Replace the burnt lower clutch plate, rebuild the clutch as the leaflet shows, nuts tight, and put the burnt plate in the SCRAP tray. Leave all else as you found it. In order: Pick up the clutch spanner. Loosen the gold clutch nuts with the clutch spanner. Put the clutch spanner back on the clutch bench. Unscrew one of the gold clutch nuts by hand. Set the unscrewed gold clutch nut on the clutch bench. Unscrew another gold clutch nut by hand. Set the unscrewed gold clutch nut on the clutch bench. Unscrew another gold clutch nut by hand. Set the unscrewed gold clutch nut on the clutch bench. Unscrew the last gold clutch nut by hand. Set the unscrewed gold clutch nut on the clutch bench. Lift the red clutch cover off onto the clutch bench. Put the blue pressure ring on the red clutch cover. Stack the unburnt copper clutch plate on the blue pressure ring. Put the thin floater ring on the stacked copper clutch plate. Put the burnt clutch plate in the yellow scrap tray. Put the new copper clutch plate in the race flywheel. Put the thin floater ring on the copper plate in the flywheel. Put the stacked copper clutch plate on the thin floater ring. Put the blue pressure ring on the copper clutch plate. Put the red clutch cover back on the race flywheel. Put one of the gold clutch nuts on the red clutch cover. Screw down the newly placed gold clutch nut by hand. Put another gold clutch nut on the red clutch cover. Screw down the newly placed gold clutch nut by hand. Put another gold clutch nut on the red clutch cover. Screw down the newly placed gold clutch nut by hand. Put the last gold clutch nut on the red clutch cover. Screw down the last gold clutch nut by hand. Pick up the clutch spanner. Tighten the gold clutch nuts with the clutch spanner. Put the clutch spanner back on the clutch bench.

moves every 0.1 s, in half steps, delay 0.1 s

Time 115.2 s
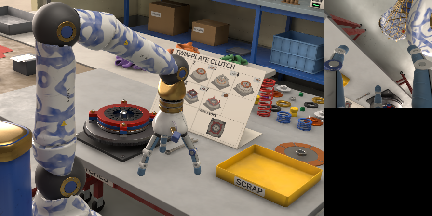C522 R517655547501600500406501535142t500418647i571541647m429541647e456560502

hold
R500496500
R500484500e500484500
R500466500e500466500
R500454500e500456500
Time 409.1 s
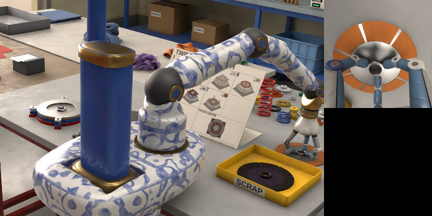C522 R640703669501600501600499509036t500469632i519509632m477513631e577598640

Rt500516493i479490485m521489487
Rt500517493i478489484m521488486
R500514500
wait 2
R500500500
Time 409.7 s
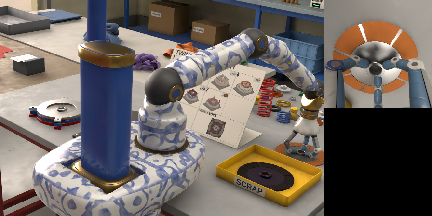C522 R640704669500600501600500509033t500471630i518509630m479512630e577598640

R500498500
R500490500
R500480500
R500468500m522487484
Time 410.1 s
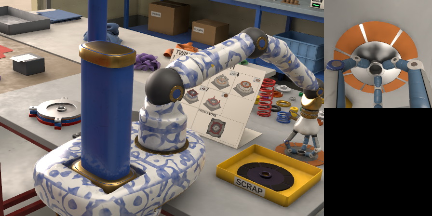C522 R640703669500600500600500509033t500472632i518509631m478512631e577597640

R499466499
R499472499
R500486500
hold
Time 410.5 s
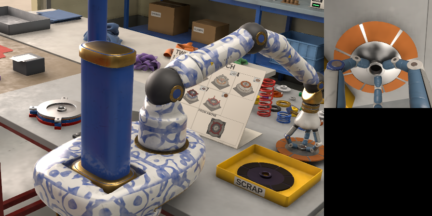C522 R640697669501600500600499508033t500472632i518509632m479512631e576593639

hold
R500478500
R494460497
R474450489
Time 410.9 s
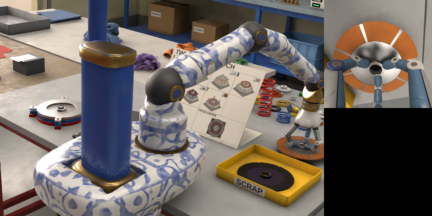C522 R640695669501600500600499508033t500472632i518509632m479512631e576593639

R447454477
R424462466
R407474460
R399480457
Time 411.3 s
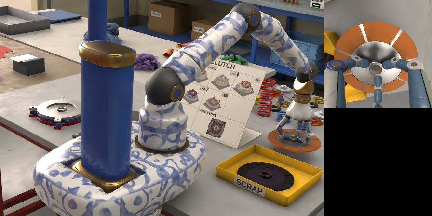C522 R628687664501600501600499508033t500472632i518509632m479512631e569578637

R397482458
R397482458
R397484458
R396484462
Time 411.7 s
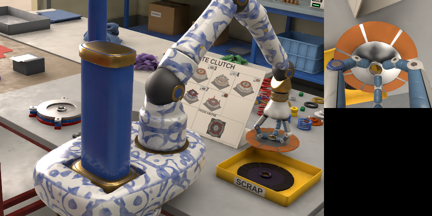C522 R607684655502600501600498508033t500472632i518509632m479512631e557563633

R395482471
R392482485497498503500
R391482499
R392484511
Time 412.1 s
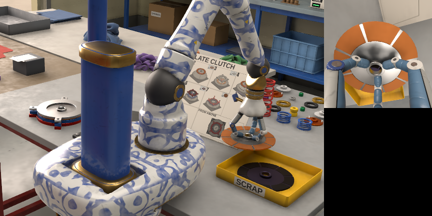C522 R584681651501600501600499509033t500472632i518509632m479512631e545552629

R394484520
R395484527
R395482530
R395482530
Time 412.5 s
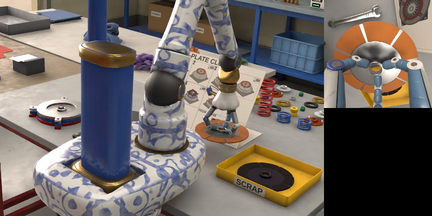C522 R562679656501600500600499509033t500472632i518509632m479512631e531547627

R395482530
R397484529
R397484529
R398486530
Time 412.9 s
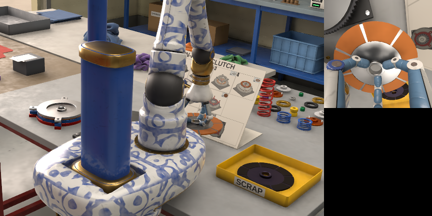C522 R540676662501600500600499509033t500472632i518509632m479512631e519544626

R396488532t500516491i479487483
R396490532
R395492530
R395494530
